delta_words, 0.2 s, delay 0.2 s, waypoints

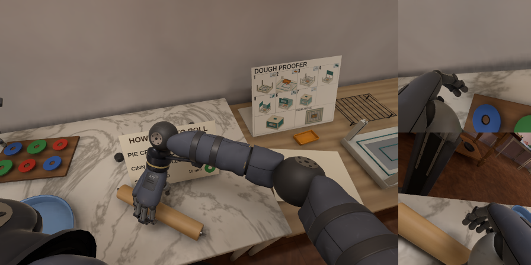R -113 567 198, 1 100 -1, -39 0 -92, 71, tips 15 4 124, 21 90 125, 4 90 125, -12 91 122, -27 92 108. L -746 568 447, 0 100 0, 77 0 -63, 71, tips 15 -4 125, 24 -90 126, 6 -90 125, -10 -40 66, -22 -39 60. Base. Camera 656, 0 77 64, 100 0 0

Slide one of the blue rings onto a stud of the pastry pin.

R left 8 down 2 away 3 cw 2t500500499m500499500r500500500l500500500 L right 1 up 1 close 1t500500500m500500500r500500500l500501500 B500500499
